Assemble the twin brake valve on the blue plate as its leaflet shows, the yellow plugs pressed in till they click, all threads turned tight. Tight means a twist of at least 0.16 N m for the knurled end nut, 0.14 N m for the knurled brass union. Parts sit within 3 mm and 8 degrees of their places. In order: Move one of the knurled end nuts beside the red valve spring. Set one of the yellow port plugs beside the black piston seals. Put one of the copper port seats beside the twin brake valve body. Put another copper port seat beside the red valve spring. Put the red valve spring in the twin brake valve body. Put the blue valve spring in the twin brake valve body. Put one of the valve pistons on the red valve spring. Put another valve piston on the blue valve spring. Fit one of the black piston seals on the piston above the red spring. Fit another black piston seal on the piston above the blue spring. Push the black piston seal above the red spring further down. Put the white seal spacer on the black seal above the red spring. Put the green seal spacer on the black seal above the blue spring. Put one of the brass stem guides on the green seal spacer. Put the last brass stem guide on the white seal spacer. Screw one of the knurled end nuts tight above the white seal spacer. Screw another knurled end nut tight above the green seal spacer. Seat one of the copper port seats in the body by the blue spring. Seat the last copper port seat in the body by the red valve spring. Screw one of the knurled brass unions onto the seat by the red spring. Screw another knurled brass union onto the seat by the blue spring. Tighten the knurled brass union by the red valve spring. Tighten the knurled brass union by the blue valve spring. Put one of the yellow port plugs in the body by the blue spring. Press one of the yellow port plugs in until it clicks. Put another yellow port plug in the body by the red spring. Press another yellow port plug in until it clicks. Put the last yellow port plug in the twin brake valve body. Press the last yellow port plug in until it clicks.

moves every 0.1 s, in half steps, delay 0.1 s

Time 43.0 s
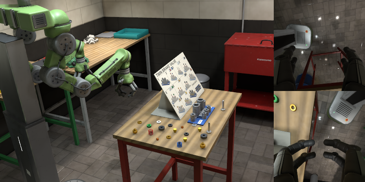C525 R469700661501600500405501530020t519482631i518518631m482517631r482482631e412662615 L398696714500600500562500579126t518574647i518426647m482426647r482574647e335661678

R412480509499522502500 L496498499500474500500
R436488501499516502500 L498498499500476500500
R463494497 L500500500500480500500
R484498498501504503500
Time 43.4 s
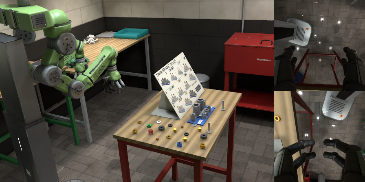C525 R451696664501600500411501545020t519482631i518518631m482517631r482482631e405661610 L397696714500600500544500590126t518574647i518426647m482426647r482574647e335661678

hold
R498498499500500500500
R499498497
hold
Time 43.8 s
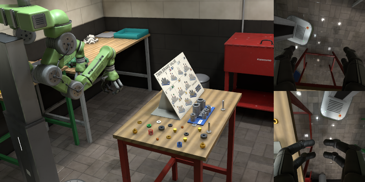C525 R449696664500600500411500547020t519482631i518518631m482517631r482482631e404661609 L398696714500600500540501592126t518574647i518426647m482426647r482574647e335661678

hold
L497498497
L497498497
hold
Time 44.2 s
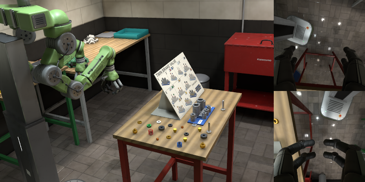C525 R449696664500600500411500546020t519482631i518518631m482517631r482482631e404661609 L397696714500600500540500592126t518574647i518426647m482426647r482574647e335661678

L499498497500498500500
hold
hold
B501500500
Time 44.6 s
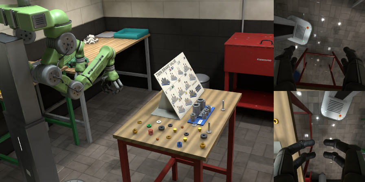C525 R449696664500600500411500546020t519482631i518518631m482517631r482482631e404661609 L397696714500600500540500592126t518574647i518426647m482426647r482574647e335661678

L498500499 B504501499
L498500499 B509503499
B514505498
B519506498
